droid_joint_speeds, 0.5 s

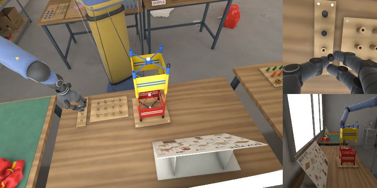R joints 80 73 -122 111 -50 -13 57, 506 -517 93, 0 6 -100, 42 91 5, 0, tips 0 -12 176, 15 15 179, -15 4 175. Torso joints 882. Base. Camera 1149 -404 869, -54 27 -80, 53 85 -7

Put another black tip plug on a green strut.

[0.30, -0.08, 0.10, 0.27, -0.38, 0.09, 0.40, 1.00, 0.000, 0.000, 0.000, 0.000, 0.000, 0.000, 0.000, -0.003, -0.001, -0.003, 0.000, 0.000, 0.000]
